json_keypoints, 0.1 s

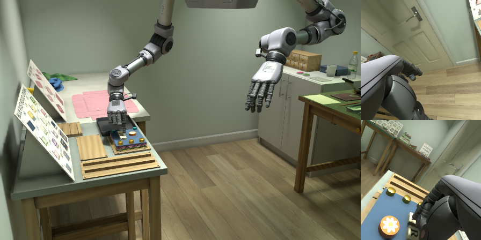R 321 -252 60, 18 29 -94, 63 70 34, 0, tips 21 44 80, 20 45 124, 5 44 75, -11 40 66, -27 37 60. L 217 314 266, 0 0 -100, -100 0 0, 96, tips 15 12 123, 26 -105 124, 5 -106 125, -16 -106 122, -40 -102 103. Base. Camera 1218 812 595, -72 -60 -33, -64 77 0
{"right": {"points": [299.9, -286.5, 173.2, 315.2, -258.5, 57.1, 327.8, -244.6, 63.9], "thumb": [21.5, 43.8, 80.4], "index": [20.2, 45.1, 123.7], "middle": [5.0, 43.8, 74.5], "ring": [-11.3, 40.2, 65.9], "little": [-26.9, 37.2, 60.0]}, "left": {"points": [217.3, 313.7, 386.2, 159.3, 313.7, 266.2, 275.3, 313.7, 266.2], "thumb": [15.0, 12.0, 123.1], "index": [25.9, -105.4, 124.4], "middle": [5.0, -106.2, 125.3], "ring": [-16.1, -106.3, 121.7], "little": [-39.7, -102.0, 103.2]}, "base": [0.0, 0.0, 0.000]}

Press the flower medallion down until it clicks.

{"right": {"points": [269.3, -288.8, 172.2, 284.6, -260.7, 56.1, 297.2, -246.7, 62.9], "thumb": [22.4, 44.9, 81.1], "index": [20.3, 46.6, 124.0], "middle": [5.0, 43.7, 74.4], "ring": [-11.1, 40.2, 65.8], "little": [-26.9, 37.0, 60.2]}, "left": {"points": [216.8, 313.7, 385.8, 158.9, 313.8, 265.8, 274.9, 313.7, 265.8]}, "base": [0.0, 0.1, 0.000]}
